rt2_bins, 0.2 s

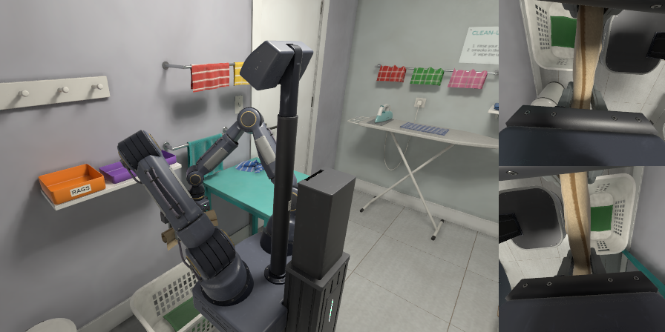R 413 -20 83, 0 0 -100, 100 -2 0, 28. L 416 99 83, 0 0 -100, -100 2 0, 30. Base. Camera -430 589 796, 61 -68 -40, -74 -67 1

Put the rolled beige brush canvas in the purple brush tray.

0 128 128 128 128 128 128 198 128 128 128 128 128 128 194 131 127 128
